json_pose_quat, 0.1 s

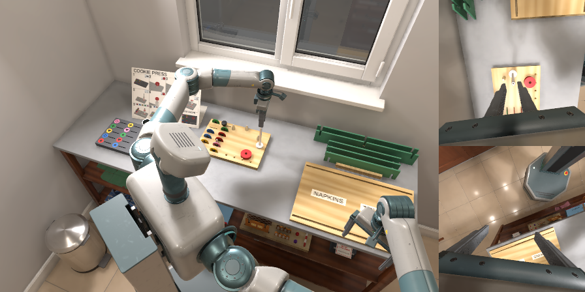R 470 -394 333, 0 0 -100, 0 100 0, 128. L 687 316 208, 0 1 -100, -81 -59 0, 32. Base. Camera -101 -451 1330, 36 53 -77, 80 -60 -4
{"right": {"position": [0.470, -0.394, 0.333], "rotation": [0.001, 0.000, -1.000, -0.001], "gripper": 0.128}, "left": {"position": [0.687, 0.316, 0.208], "rotation": [0.003, -0.891, 0.455, 0.002], "gripper": 0.032}, "base": [0.000, 0.000, 0.000]}

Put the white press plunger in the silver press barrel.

{"right": {"position": [0.469, -0.394, 0.333]}, "left": {"position": [0.683, 0.314, 0.202], "rotation": [0.001, -0.893, 0.451, -0.001]}}
